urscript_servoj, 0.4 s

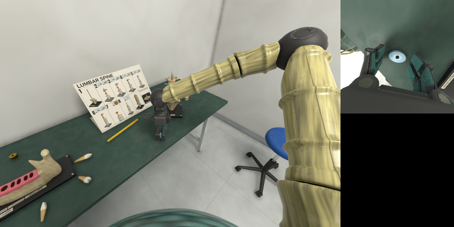R joints 118 26 56 116 -74 -62 0, 623 -10 31, 0 0 -100, 98 -20 0, 68. Torso joints 504. Base. Head -6 40. Camera 135 -9 582, 76 -8 -65, -10 -99 0
servoj([2.0630, 0.4531, 0.9799, 2.0265, -1.2919, -1.0786, -0.0004])
rq_move(100)
set_torso([0.504])
set_base([0.000, 0.000, 0.0000])
set_head([-0.1003, 0.7011])

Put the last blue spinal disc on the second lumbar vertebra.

servoj([2.0528, 0.4487, 0.9694, 2.0255, -1.3050, -1.0644, 0.0101])
rq_move(191)
set_base([0.000, 0.000, 0.0001])
